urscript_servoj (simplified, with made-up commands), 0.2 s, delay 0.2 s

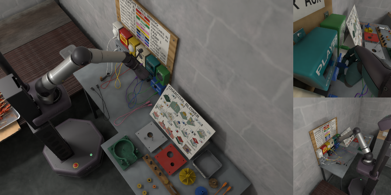R joints 28 49 23 86 91 -45 -25, 678 -233 191, 53 -4 -85, -6 -100 1, 4, tips 16 33 106, 18 59 108, 7 45 63, -10 43 56, -22 42 51. Torso joints 754. Base. Camera 27 -1000 1634, 32 39 -87, 79 -61 1
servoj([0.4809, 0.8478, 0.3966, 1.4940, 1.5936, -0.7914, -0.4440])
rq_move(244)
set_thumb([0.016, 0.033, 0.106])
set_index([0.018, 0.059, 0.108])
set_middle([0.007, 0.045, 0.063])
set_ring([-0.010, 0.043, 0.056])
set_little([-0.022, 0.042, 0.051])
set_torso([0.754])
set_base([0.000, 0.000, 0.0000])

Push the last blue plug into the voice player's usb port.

servoj([0.4753, 0.8582, 0.4006, 1.4701, 1.6014, -0.7964, -0.4589])
rq_move(255)
set_thumb([0.020, 0.046, 0.099])
set_index([0.021, 0.044, 0.099])
set_ring([-0.010, 0.044, 0.055])
set_little([-0.021, 0.041, 0.051])
set_base([0.000, 0.000, 0.0002])
